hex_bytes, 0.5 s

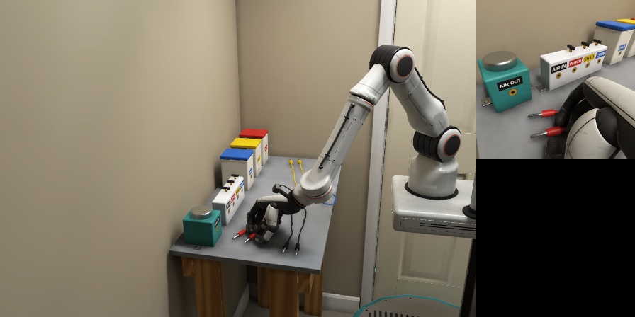R 16 772 1271, -48 85 -20, -38 0 93, 11, tips 24 43 155, 25 90 156, 9 62 105, -15 57 94, -30 56 85. Base. Camera 1624, -2 36 93, 100 4 0

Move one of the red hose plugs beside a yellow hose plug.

7E9801825800800800EC080080080080080080080080080080E801800800800800800800800
